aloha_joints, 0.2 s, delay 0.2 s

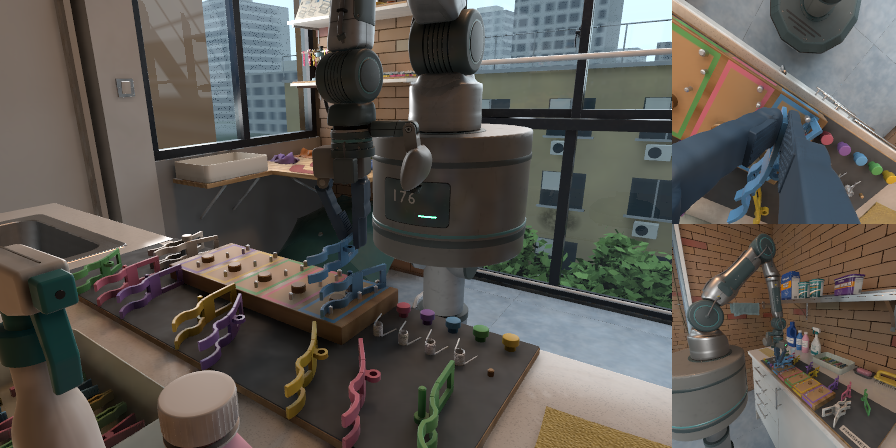R joints -2 37 135 7 8 -21, 396 16 114, -1 2 -100, -28 96 2, 4. Torso joints 411. Base. Camera 967 414 347, -76 -58 -28, -60 80 -3
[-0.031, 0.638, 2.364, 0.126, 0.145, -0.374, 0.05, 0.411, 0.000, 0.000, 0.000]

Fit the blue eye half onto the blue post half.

[-0.036, 0.706, 2.350, 0.140, 0.081, -0.393, 0.00, 0.411, 0.000, 0.000, 0.000]
